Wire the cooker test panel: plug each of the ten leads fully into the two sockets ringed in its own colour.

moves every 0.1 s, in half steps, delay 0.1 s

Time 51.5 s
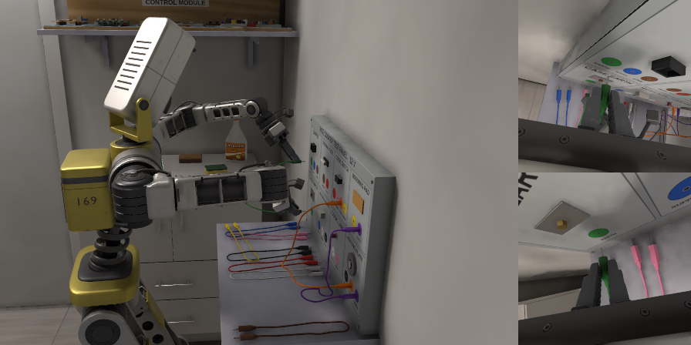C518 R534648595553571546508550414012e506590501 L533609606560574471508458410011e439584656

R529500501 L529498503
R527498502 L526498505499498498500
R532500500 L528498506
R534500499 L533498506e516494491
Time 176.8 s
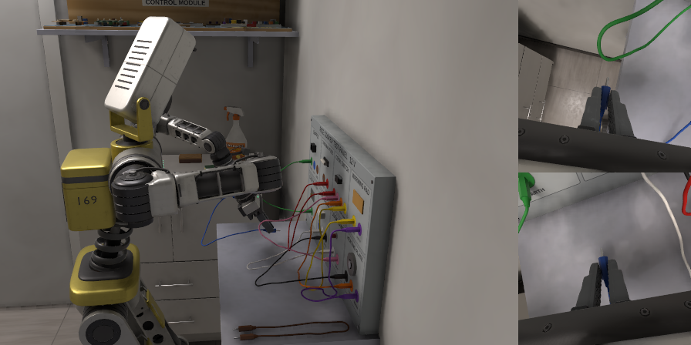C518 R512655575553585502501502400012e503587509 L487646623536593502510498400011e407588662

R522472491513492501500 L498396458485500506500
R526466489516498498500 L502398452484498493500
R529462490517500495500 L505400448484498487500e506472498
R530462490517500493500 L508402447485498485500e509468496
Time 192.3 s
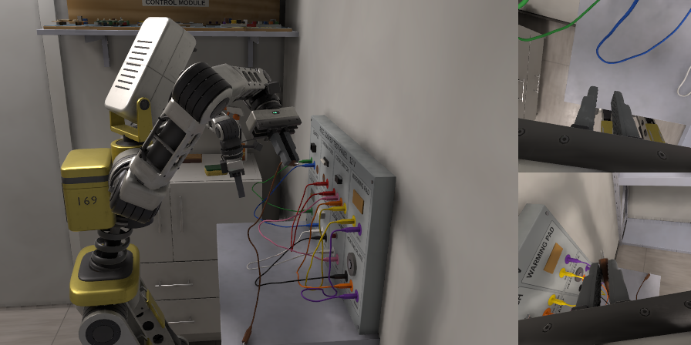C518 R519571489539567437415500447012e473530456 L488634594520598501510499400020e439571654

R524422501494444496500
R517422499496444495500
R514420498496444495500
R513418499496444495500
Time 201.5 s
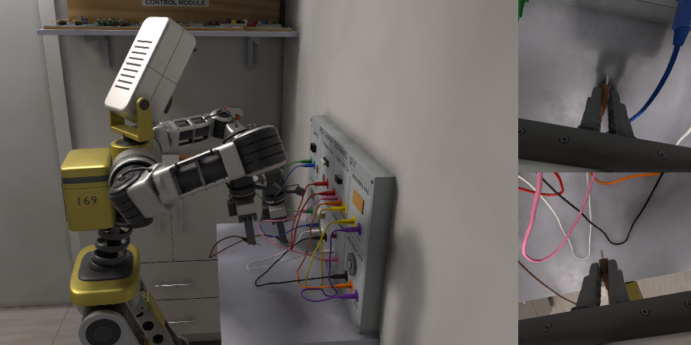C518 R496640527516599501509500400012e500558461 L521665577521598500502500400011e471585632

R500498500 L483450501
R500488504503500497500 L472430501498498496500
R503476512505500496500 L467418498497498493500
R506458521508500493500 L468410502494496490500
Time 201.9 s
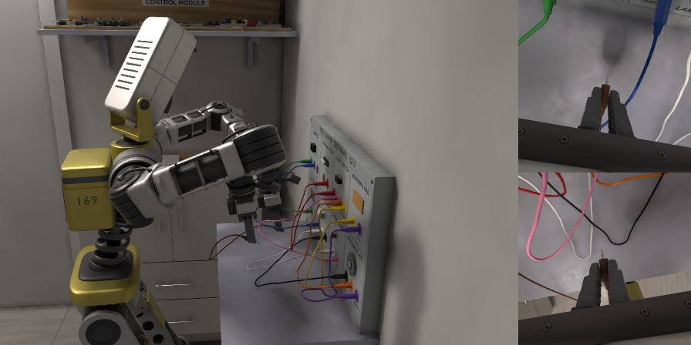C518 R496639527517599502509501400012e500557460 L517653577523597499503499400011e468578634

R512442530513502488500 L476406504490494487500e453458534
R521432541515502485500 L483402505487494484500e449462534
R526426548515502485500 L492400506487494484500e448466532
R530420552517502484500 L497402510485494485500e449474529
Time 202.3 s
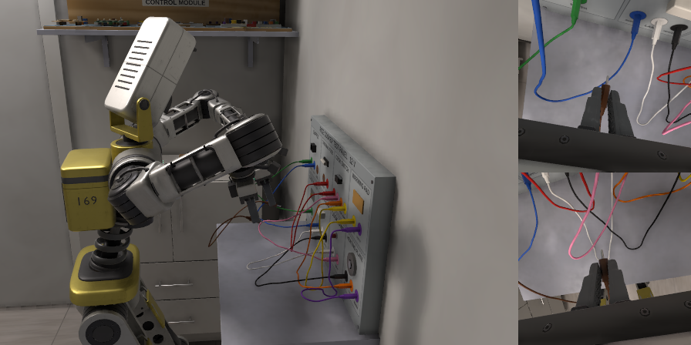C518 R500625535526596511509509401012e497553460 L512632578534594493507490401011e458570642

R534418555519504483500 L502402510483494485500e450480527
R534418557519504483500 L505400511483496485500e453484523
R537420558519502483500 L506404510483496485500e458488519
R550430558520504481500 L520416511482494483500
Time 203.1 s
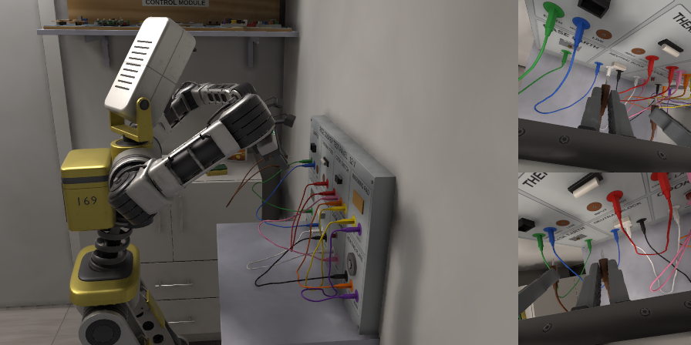C518 R522597559549579536508537407012e494545467 L521598583556579474508463407011e442565650

R568544524510502492500 L559542508490496491500
R548556513 L544554506
R530552505502500499500 L529550503
R513532501 L513530501
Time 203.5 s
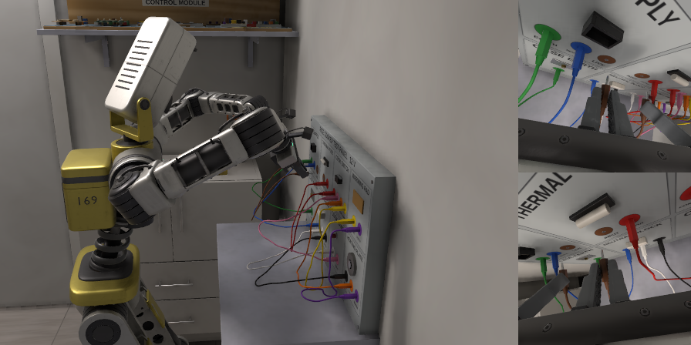C518 R535606564554575540509542410012e499552471 L533607585560574471509457410011e446571650

hold
hold
hold
L500500500
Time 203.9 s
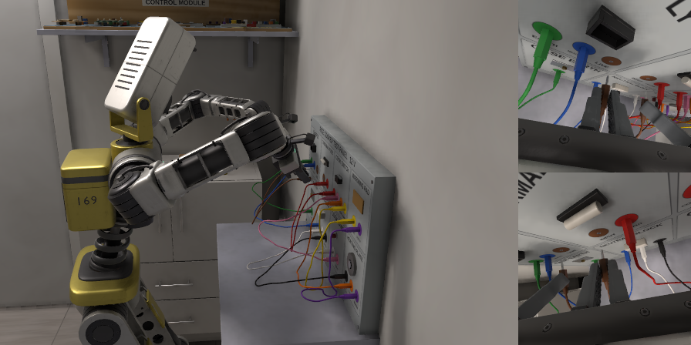C518 R536609564554574540509542410012e500554472 L534609585561574471508457410011e448572650

hold
hold
hold
hold
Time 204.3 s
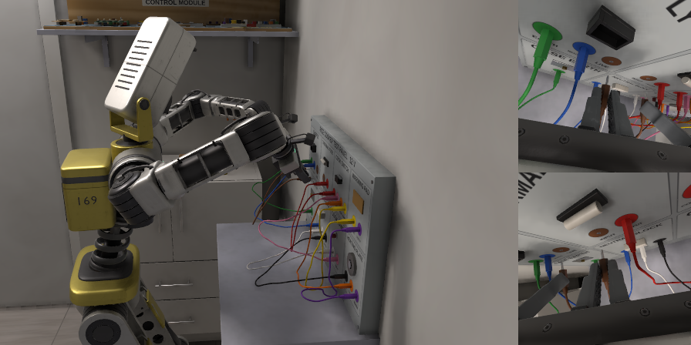C518 R536609564554574540508542410012e500554472 L534609585560574471509457410011e448572650

hold
hold
hold
R519500499 L518500501
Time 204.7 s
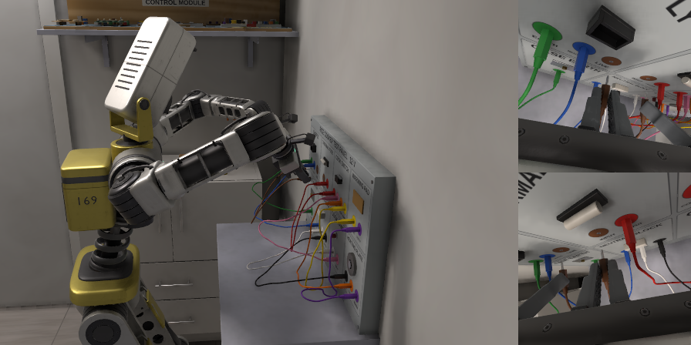C518 R536609564554574540508542410012e500554472 L534609585560574471509457410011e448572650

R537500500 L535500505
R538502502 L536502503e520494485
R528500504 L527500502
R520498502 L522498502
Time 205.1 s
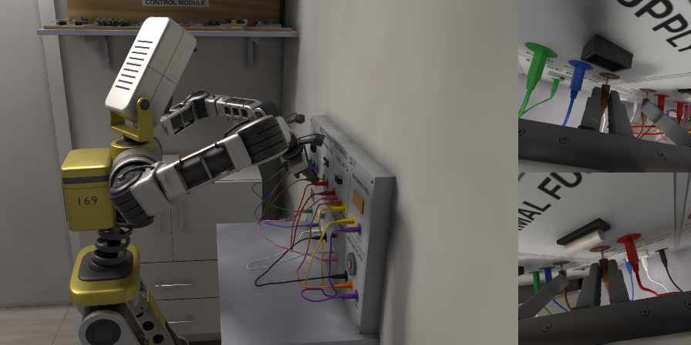C518 R542609564553575540508542410012e501556472 L540609585560574470508457410011e451572648

R523500499 L524498505
R529500501 L528498506
R530498500 L531498507
R538498502 L537498506
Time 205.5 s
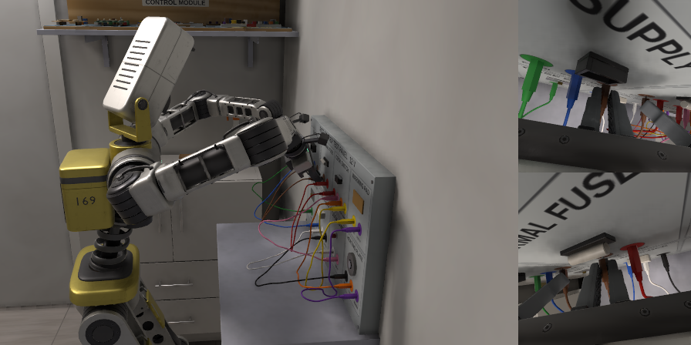C518 R544609564552575540509542410012e502557473 L543609585559575470508458410011e453572646

R541498500 L537498506
R537498500 L540498507
L539498506
R528498499 L530498505
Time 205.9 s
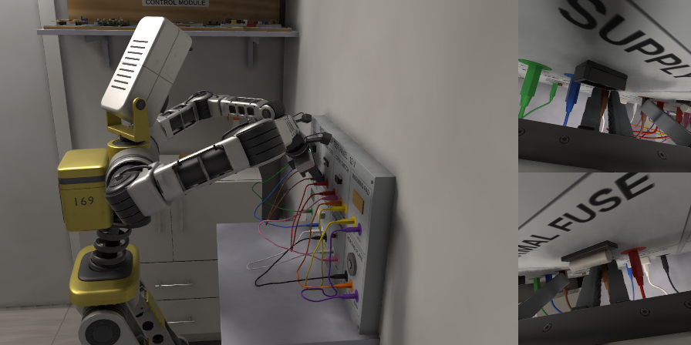C518 R545609565551576540509541409012e502558474 L543609585557576470509458410011e455572644

R519498499 L519498503
R510500498e493488499 L508498503
R504500498502504495500 L502498504
R501498497 L501498502
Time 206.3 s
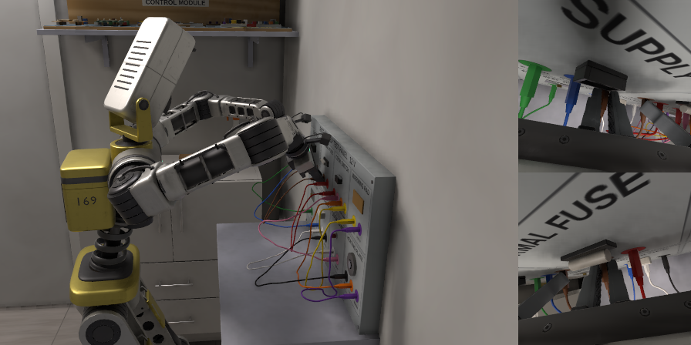C518 R545609565553575540509542410012e502557473 L543609585559575470508457410011e454572645

L501498502
hold
hold
hold
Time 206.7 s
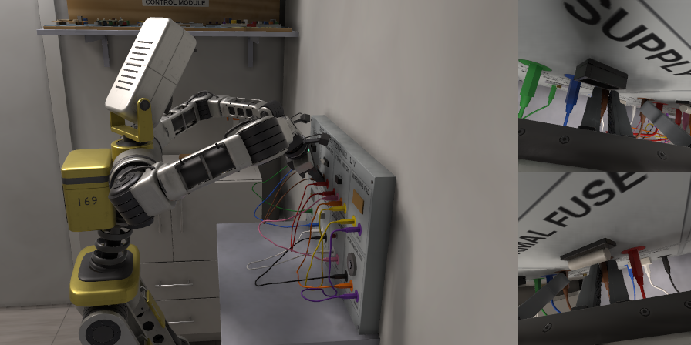C518 R545609565553574540508542410012e501556473 L543609585560574470508457410010e454572646

hold
hold
hold
R501498497499502498510 L499500503502500499510
R501498497499502498509
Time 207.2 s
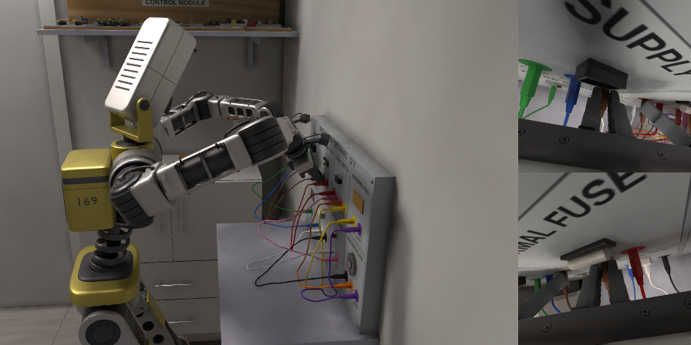C518 R545609565553574540508542410012e501556473 L543609585560574470508457410010e453572646

hold
R498500501500500500500
R492496497 L494494500
R478482489 L476480505
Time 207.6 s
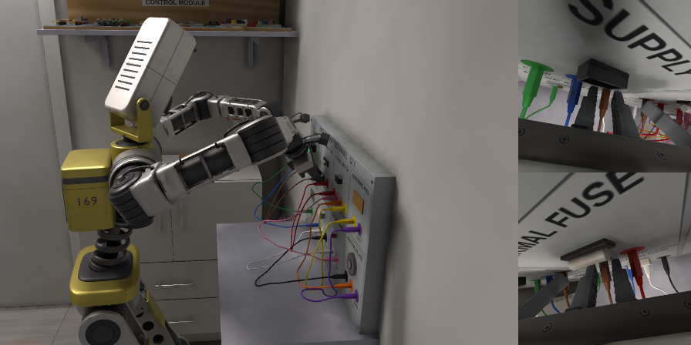C518 R545609564554574540508542410021e501556473 L543609586560574471508458410020e453572646

R458468483497500499500 L454468510502500499500e466484518
R436462481491500499500 L435464509507500501500e456476520
R421464481485500500500 L420466505514500503500e457474516
R414474481478500500500 L414474501521500504500e461474511
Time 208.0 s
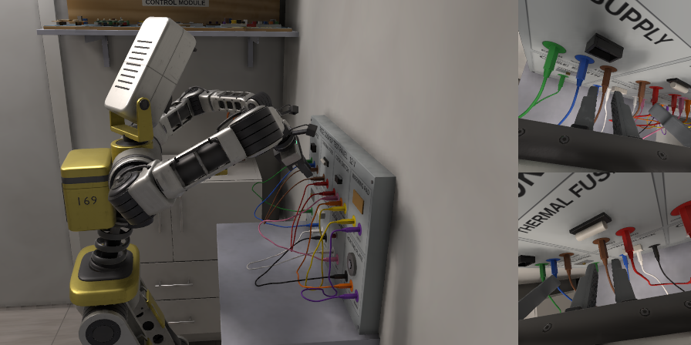C518 R535602561554576536508538408021e498551470 L532602588560575474508461408020e447569649

R412480480473500502500 L411480504526502506500e466474507
R412484471471498508500 L409482516527502513500e467474505
R413486462470498512500 L408484525527502517500e468476502
R415486455469498515500 L407486527527502519500e467480505
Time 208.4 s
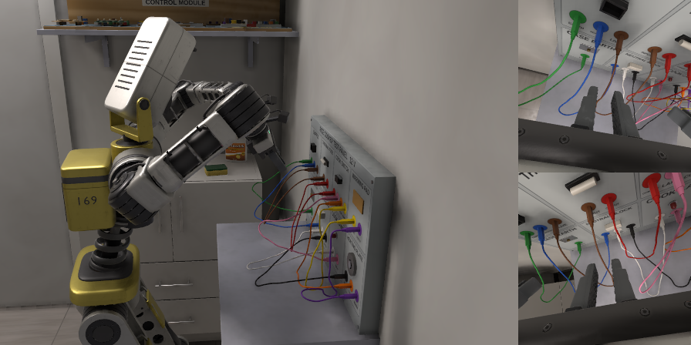C518 R515597555552583521509520402021e491541472 L512598590555583488509480403020e438564652

R422486456471498514500 L414488527525502520500e471482503
R436490466477498512500 L430490524522502517500
R456494477484498509500 L453492517515502511500
R480496489 L477496507
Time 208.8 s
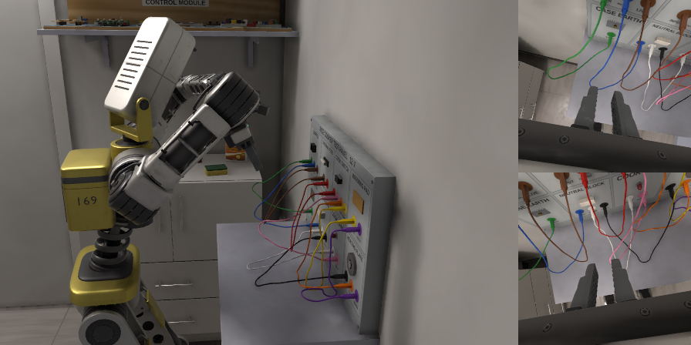C518 R500595546544590506509502400021e486536473 L496595595545589502509498400020e432560652

L494500500502500504500
L500500500501500502500
hold
hold
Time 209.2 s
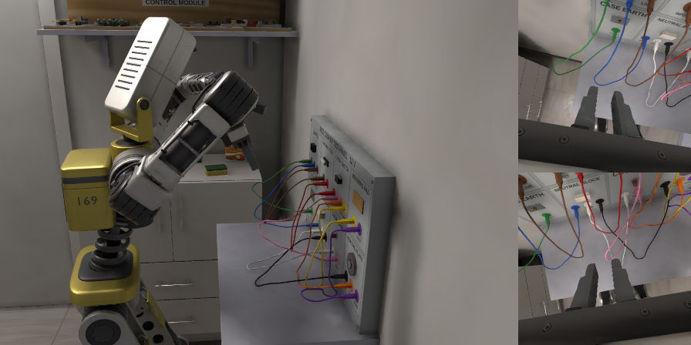C518 R499594546543590504509500400021e486535473 L494595596543590504509500400020e431560652

hold
hold
hold
hold
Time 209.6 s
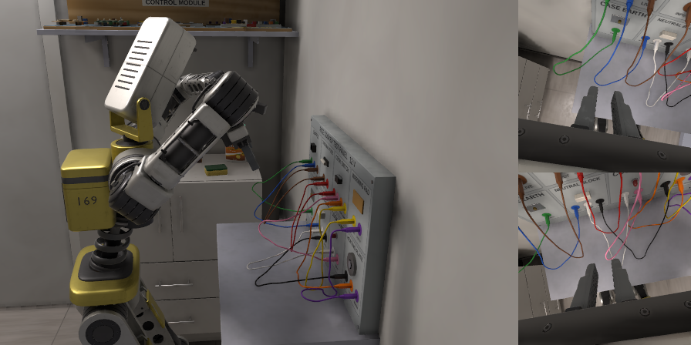C518 R499594546543590504509500400021e486535473 L494595596543590504509500400020e431560653

hold
hold
hold
hold
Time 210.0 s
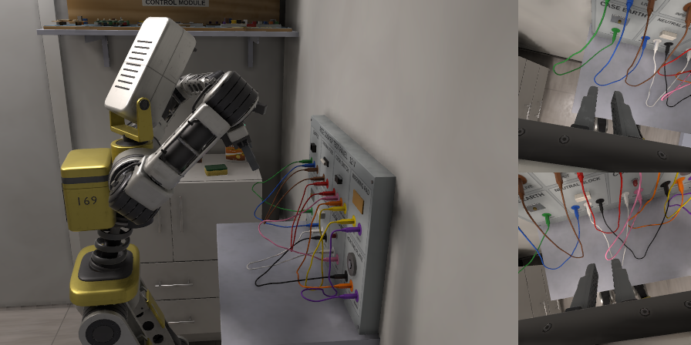C518 R499594546543590504509500400021e486535473 L494595596543590504509500400020e431560653

done
